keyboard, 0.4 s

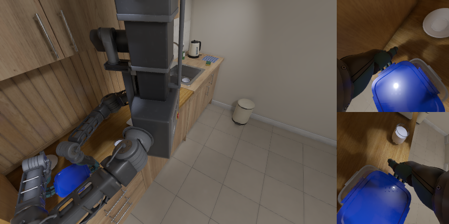R -476 822 426, -36 87 -34, 65 49 58, 0, tips 65 95 80, 23 80 105, 5 84 111, -14 78 106. L -573 822 360, 38 87 30, 70 -49 52, 0, tips 65 -96 80, 23 -80 105, 5 -84 111, -13 -79 105. Base. Camera 1857, 0 66 75, 100 0 0

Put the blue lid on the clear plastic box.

R> a6 f5 w9 i1 L> a6 f7 w8 i1 index 0 -1 1 ring 1 1 1
